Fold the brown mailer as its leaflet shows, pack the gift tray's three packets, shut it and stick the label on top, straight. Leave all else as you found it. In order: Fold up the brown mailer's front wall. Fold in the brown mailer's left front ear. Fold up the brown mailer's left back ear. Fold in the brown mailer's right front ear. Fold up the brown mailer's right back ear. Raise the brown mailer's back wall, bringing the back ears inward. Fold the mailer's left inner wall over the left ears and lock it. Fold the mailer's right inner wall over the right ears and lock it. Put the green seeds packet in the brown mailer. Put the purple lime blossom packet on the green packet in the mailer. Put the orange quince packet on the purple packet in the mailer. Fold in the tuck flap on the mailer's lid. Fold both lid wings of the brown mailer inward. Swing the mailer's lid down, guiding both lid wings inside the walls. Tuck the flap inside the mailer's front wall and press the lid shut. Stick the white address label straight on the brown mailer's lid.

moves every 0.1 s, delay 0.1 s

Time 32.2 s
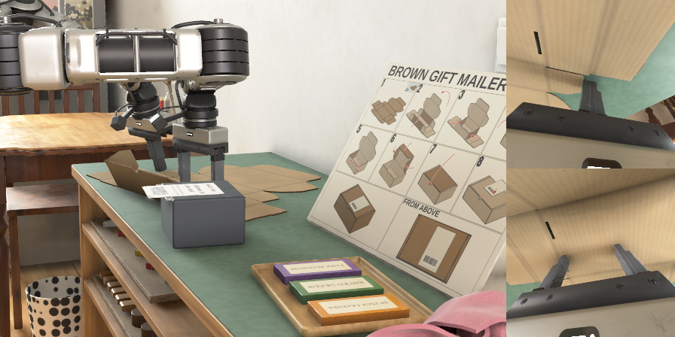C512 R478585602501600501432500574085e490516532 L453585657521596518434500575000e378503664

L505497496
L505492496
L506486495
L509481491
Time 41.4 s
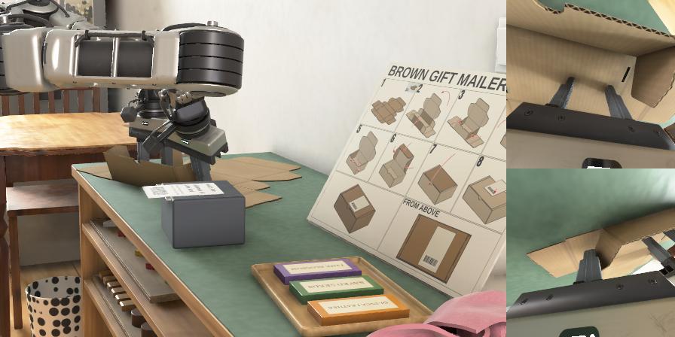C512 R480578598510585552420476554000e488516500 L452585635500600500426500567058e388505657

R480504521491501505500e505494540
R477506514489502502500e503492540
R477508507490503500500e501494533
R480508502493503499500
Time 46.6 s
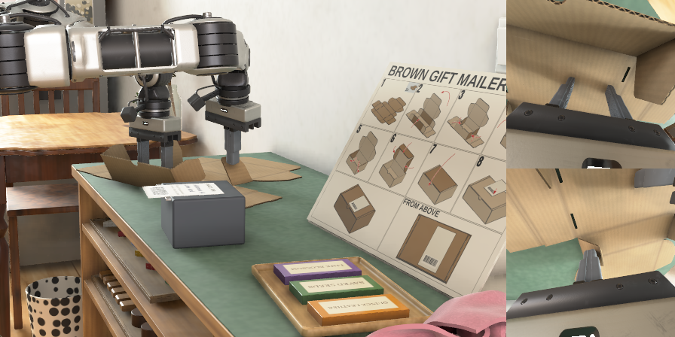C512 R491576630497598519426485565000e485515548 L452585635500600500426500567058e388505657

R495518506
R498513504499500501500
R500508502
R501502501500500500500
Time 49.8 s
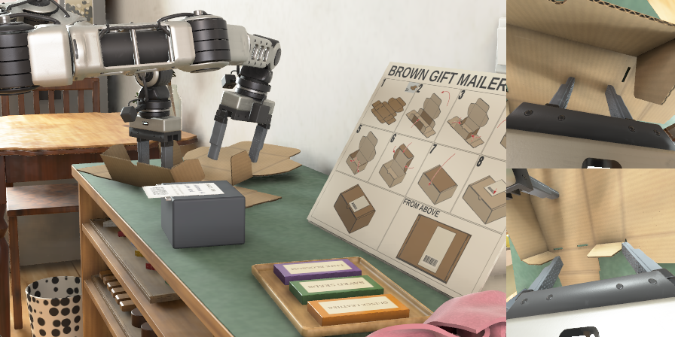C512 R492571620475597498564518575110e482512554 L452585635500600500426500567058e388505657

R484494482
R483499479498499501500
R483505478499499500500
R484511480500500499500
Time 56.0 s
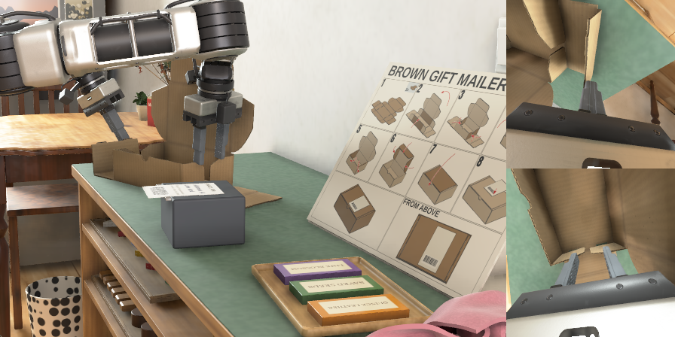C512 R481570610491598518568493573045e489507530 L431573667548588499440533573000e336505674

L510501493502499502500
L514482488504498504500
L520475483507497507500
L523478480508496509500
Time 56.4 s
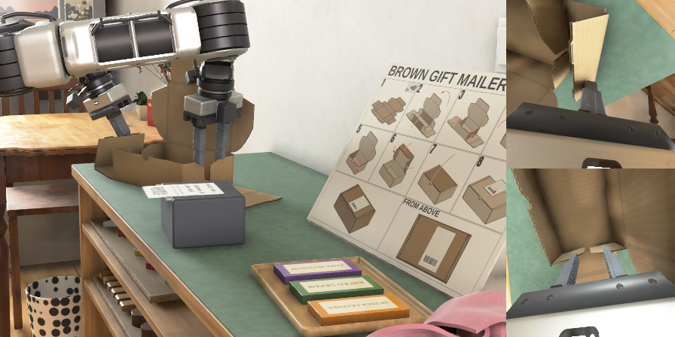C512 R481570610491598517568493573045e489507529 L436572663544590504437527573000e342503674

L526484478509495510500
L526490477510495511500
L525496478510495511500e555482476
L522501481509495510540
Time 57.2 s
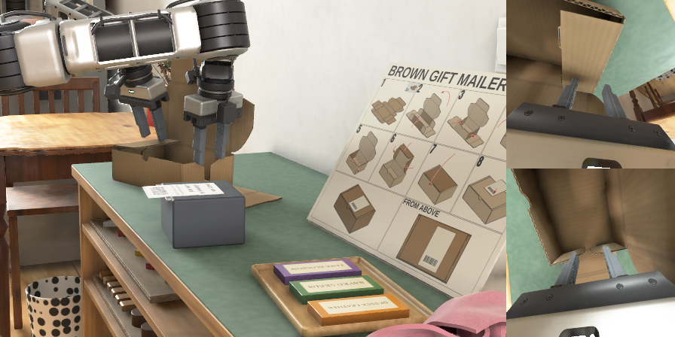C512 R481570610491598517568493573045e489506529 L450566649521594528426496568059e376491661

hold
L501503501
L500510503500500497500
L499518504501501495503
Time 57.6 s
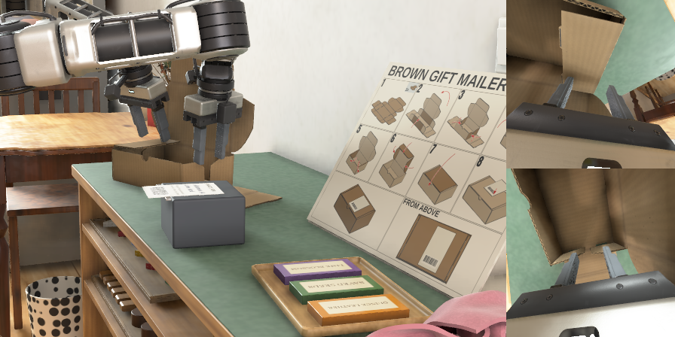C512 R481570610491598518568493573045e489506529 L450566649522594527427497568062e376491661

L501521504505501493500
L503521502508500492485
L502519502509500492500
L500517505509500493466
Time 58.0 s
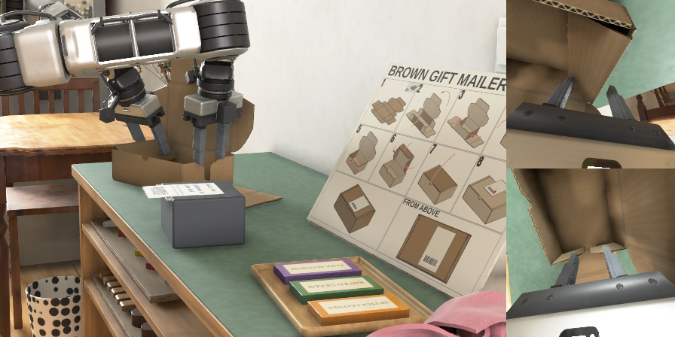C512 R481570610491598518568493573045e489506529 L451574650533588534427500568051e376494662

L497514508509500493500
L496510509508500493484
L497510508508499494500
L501511506507500495500
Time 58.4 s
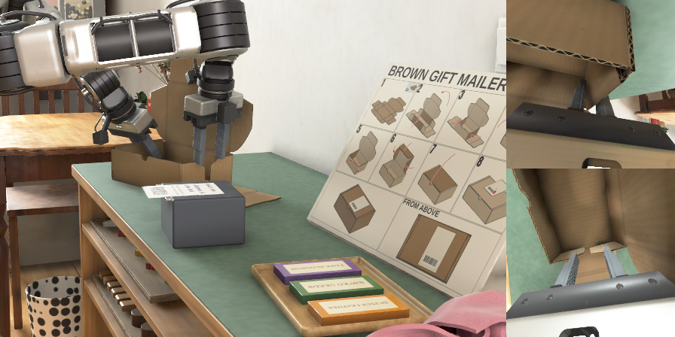C512 R481570610491598518568493573046e489506530 L449578652543578545427500569017e376497663

L502512505504500497500
L501511504501499500492
L500511503
L501513502
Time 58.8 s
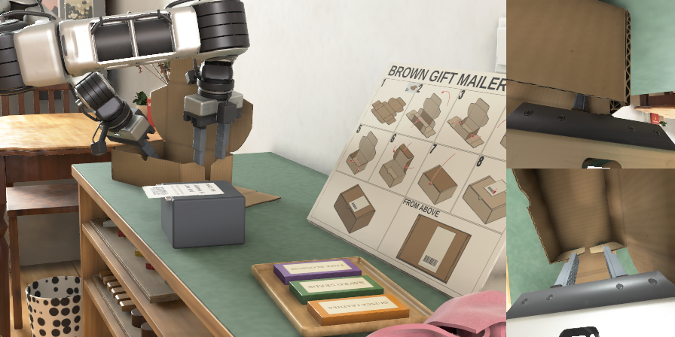C512 R481570610491598518568493573046e489506530 L449580653546574549427500568011e378499663

L501515502
L501518502
L501519503
L501520502
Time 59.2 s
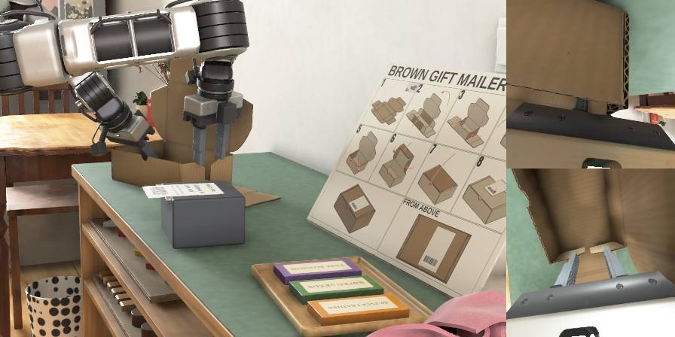C512 R481570610492598518568493573046e489506530 L449580653546574550427500568009e378499663

hold
L501518502499500501503
hold
L501516503
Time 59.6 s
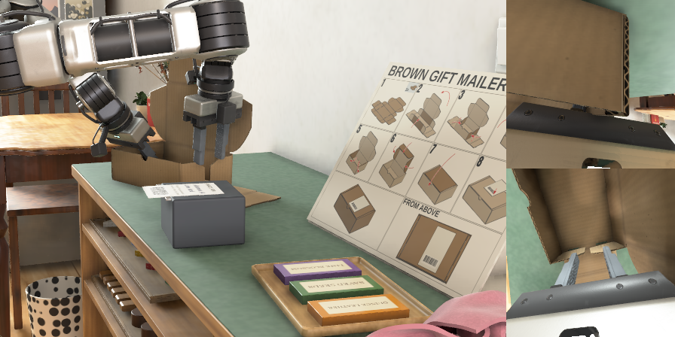C512 R481570610491598518568493573045e489507530 L449581653545575548427500568012e378500663

hold
hold
hold
hold
R502493492497495499500 L502511504
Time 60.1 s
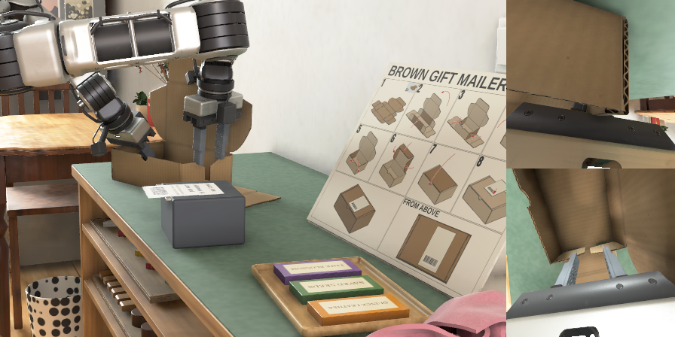C512 R481570610491598518568493573045e489507530 L449582652545576546427501569012e377500663

R505476485497487496488 L503510503
R520473480499473490500
R538485475499461485470
R548496473499456483500
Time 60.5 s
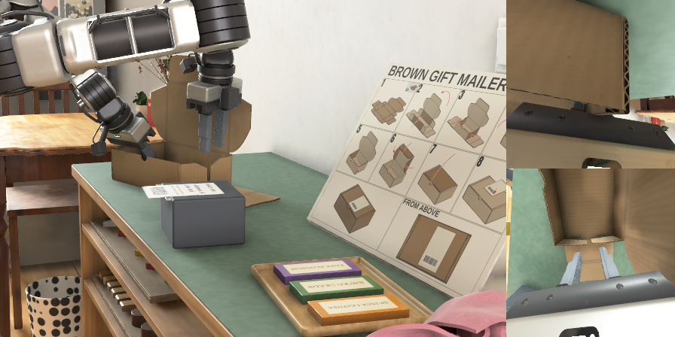C512 R485563604496599514550490586033e489503525 L449582652545576546428501569012e377500663

R549502475499454483494 L502510503
R546511477499454483500
R541520481499454482500e499508473 L502510503503499499500
R530530487499454482500 Le507505497
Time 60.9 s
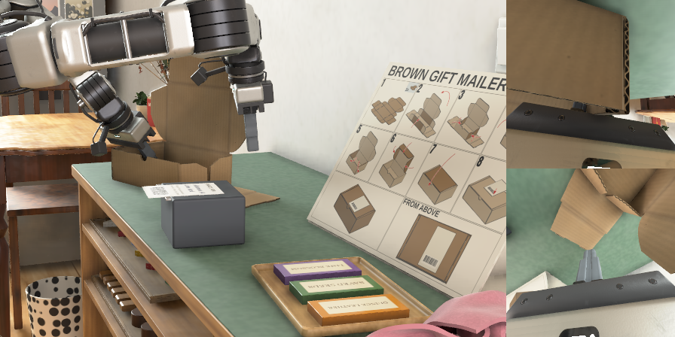C512 R505563593512598516482487598000e490506513 L449582652545576546428501569012e377500663

R520535493499457483500
R512536496499471489500
R508530498499487495500
R505519499
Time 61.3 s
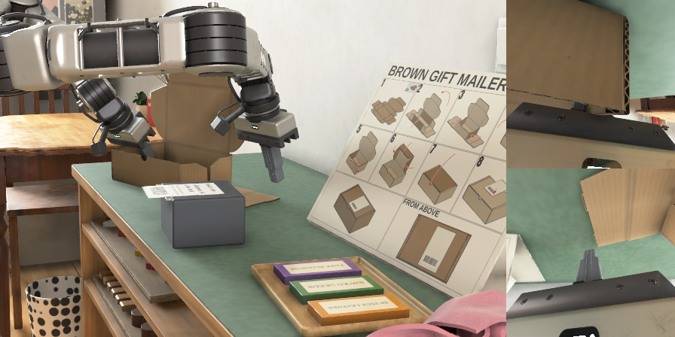C512 R514577588523594525429499571000e489511505 L449582652545576547428501569012e377499663

R503510500
R501504500500500500500
hold
R501501501
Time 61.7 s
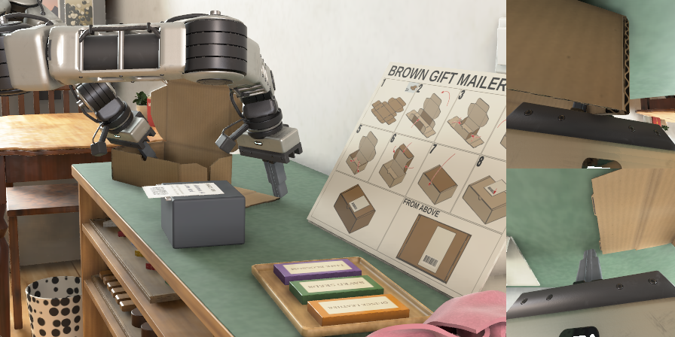C512 R515582588523594525427500568000e489513505 L449582652546576547428501569012e377499663

hold
R501502501
R498509499500501500500
R495514499500502500500
R494511502
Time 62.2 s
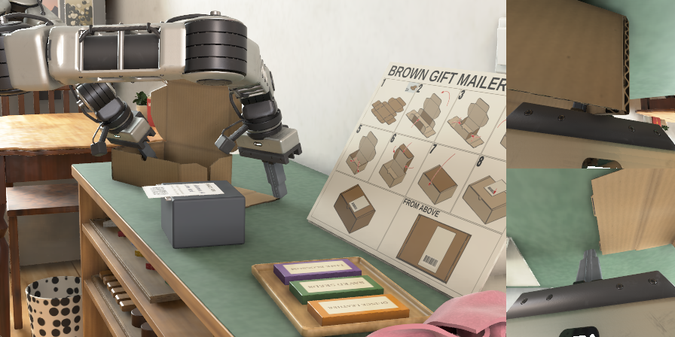C512 R515583587524594525427500569000e489513505 L449582652546576547428501569012e377499663

R493504506500500501500
R494501506502499503500
R497498505504498506500
R497494505508496509500
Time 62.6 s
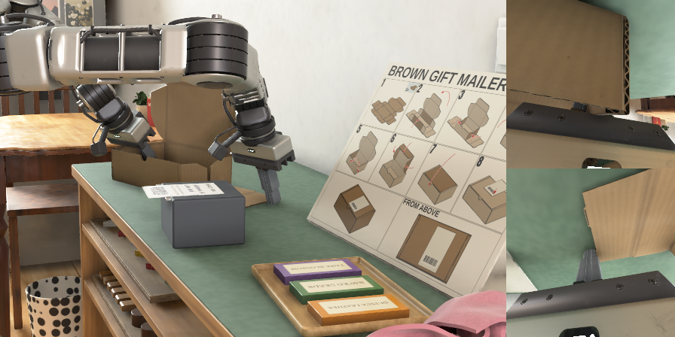C512 R513585588523594526428499569000e490514506 L449582652546576547428501569012e377499663

R496489506510494510500
R494484508510494510500
R491480511509495510500
R488480514508496508500
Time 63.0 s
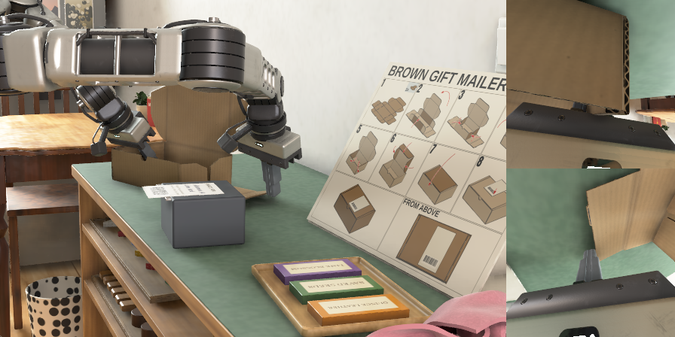C512 R512580589509592538425481563000e488515501 L449582652546576547428501569012e377499663

R485482516507496507500
R483487517505497505500
R484494517503498504500e502496509
R485504516
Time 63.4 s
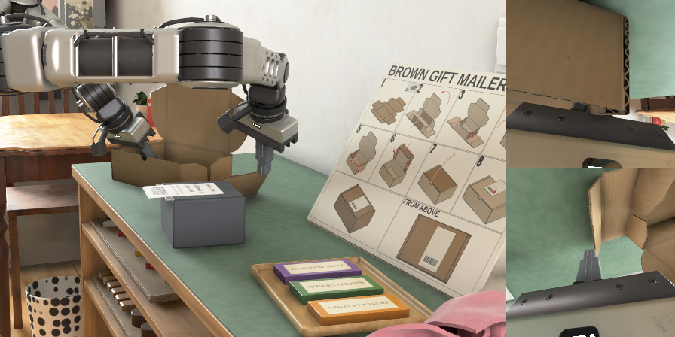C512 R507571594499588547424469557000e488514500 L449581652546576547428501569012e377499663

R488515513500500501500
R492524509
R496524506
R493500508498501498500
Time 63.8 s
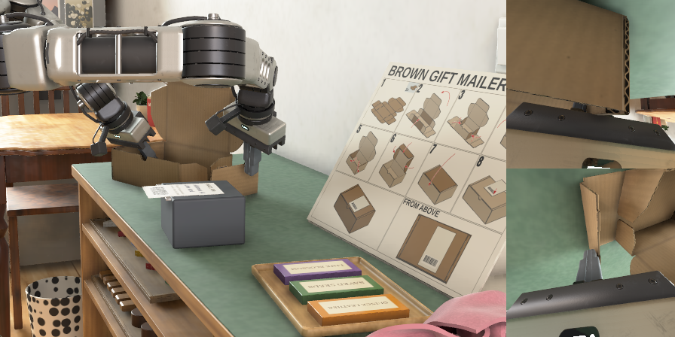C512 R502575599497588548424467556000e489515504 L449582652545576547428501569012e377499663

R487482513496502496500
R482476518493503493500
R479478521491505491500
R476484524490505490500
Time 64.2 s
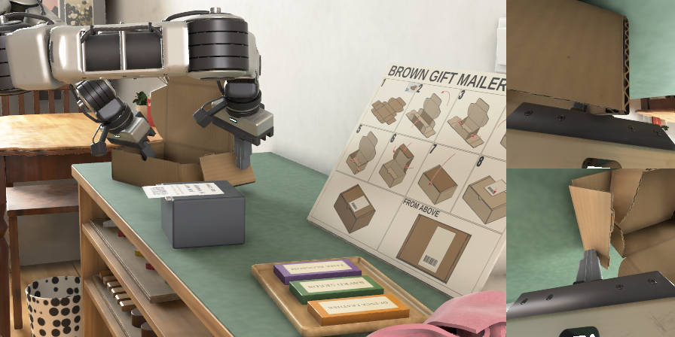C512 R497570604504590543424475560000e490511510 L449582652545576547428501569012e377499663

R476491524490505490500e496478546
R477497523490505490500
R480501520491505490540
R488502512494503494540
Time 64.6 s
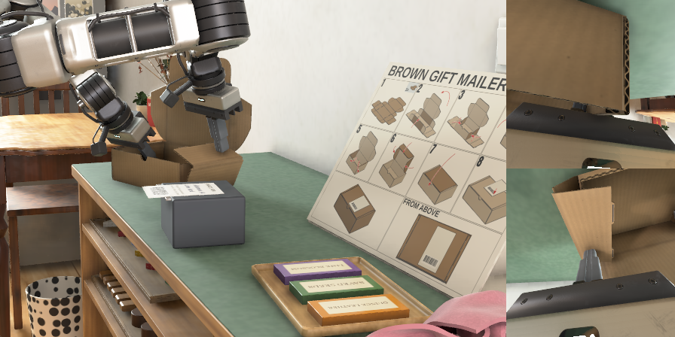C512 R487565614521594528427496568000e489502529 L449582652545576547428501569012e377499663

R497502504498501498540
R501502501500500500532
hold
hold
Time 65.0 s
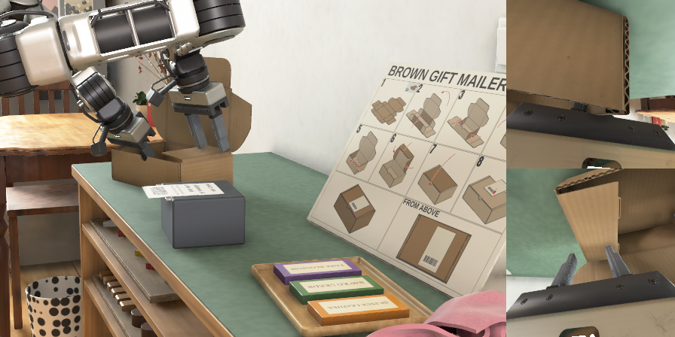C512 R483565617527594522429503571062e487500536 L449582652545576547428501569012e377499663

R501503501
R503510500502499501500
R504518499505499500503
R504521501508500496500
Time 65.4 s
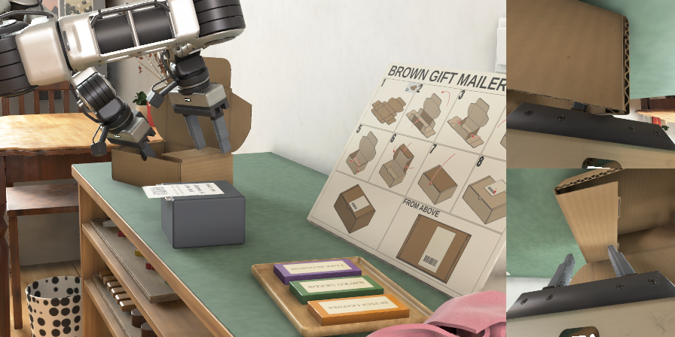C512 R483567617526594524429502570062e487501535 L449582652546576547428501569012e377499663

R502521504509500492485
R503519502509500492500
R506517499508500492476
R508514497508500492500
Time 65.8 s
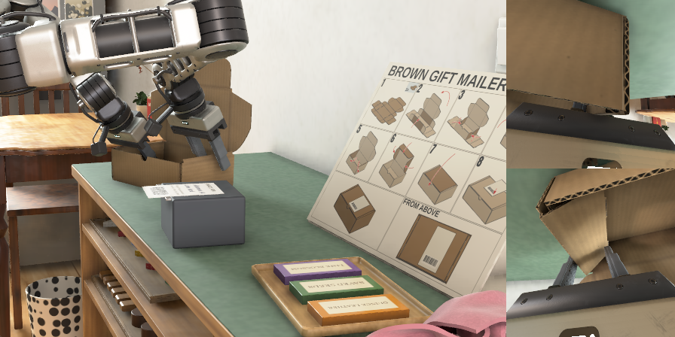C512 R484575617535587536428500570051e489506533 L449582652546576547428501569012e377499663

R508510498508499493484
R508509498507500493500
R506511501506501494500
R505512502503501496500
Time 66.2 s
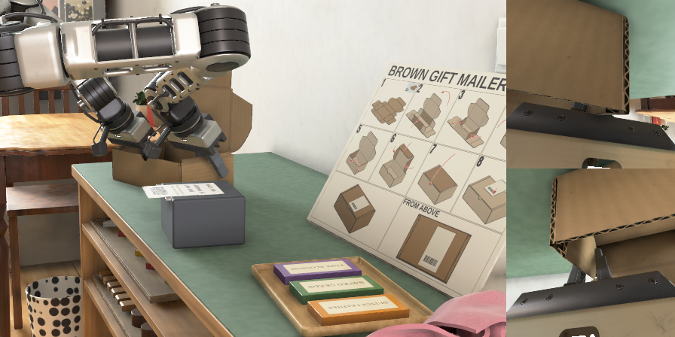C512 R486578616544577546428499569016e490510529 L450581652545576547428501569012e378499663

R504512501500500499493
R503511501
R502513501
R502515501
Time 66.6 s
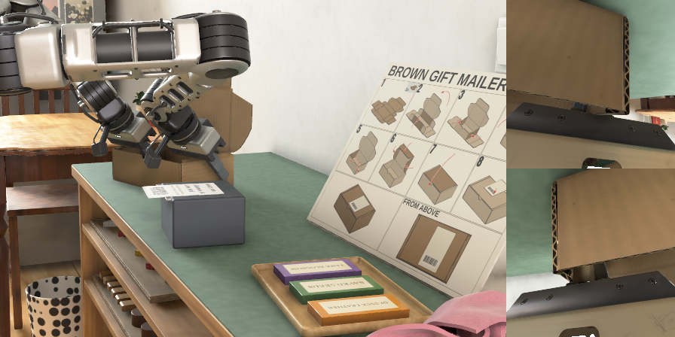C512 R487580616547574549428500570011e490512529 L450581652545576547427501569012e378499663

R502518501499500501497
R503519501
R502520501
hold
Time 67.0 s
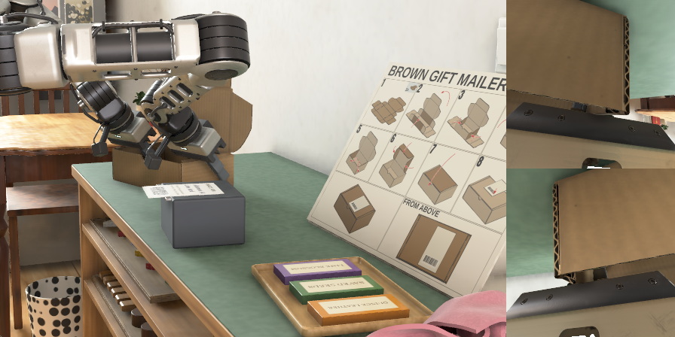C512 R488580616547573549429500570009e490513529 L450581652545576547427501569012e378499662

R502519501499500501503
hold
hold
hold
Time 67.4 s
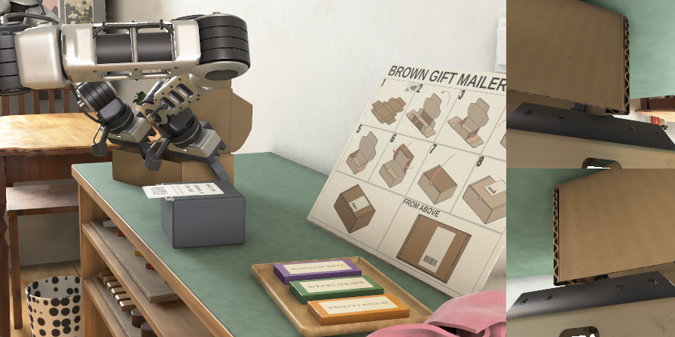C512 R487581616546575548428500570012e490513529 L450581652545576547427501569012e378499662

hold
hold
hold
R503499501497500502510 L500498503498500503510
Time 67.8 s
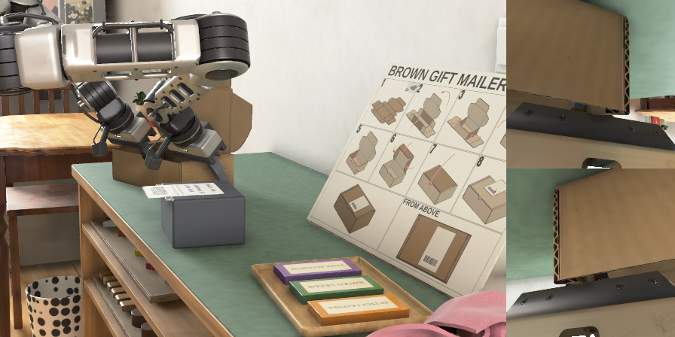C512 R487582616545576547428499570012e490513529 L450581652545576547427501569012e378499662

R501483500492500506518 L499484501493501508518
R497463497488501510500 L496464496489501512500
R491454488485502514500 L491456490485501514490
R496456474490507513500e496470483 L492465491489501510500
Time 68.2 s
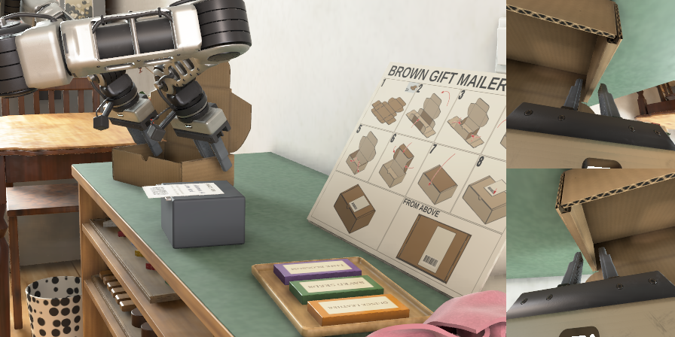C512 R486572614534587535429500570030e489506529 L448572651534587536428499569028e374493662

R504462460496515509500 L494477494494499504500
R509473446499529510500 L494483494492493500500
R511484438499540512500 L493484495487487498500
R514493434499545513500 L492485497481482497500
